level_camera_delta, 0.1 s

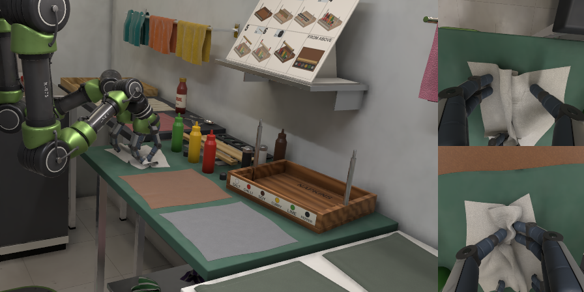R -197 512 1509, -1 100 -1, -85 -1 -52, 12, tips 0 -15 146, 12 13 147, -12 13 147. L -272 516 1624, -1 100 0, 85 1 53, 61, tips 0 40 145, 12 -38 146, -12 -38 146. Base. Camera 532, 3 28 96, 100 -10 0

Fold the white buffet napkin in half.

R500500500500500500511t500494500i500504500m500505500 L500501500500500500515t500508500i500493500m500493500 B500500500
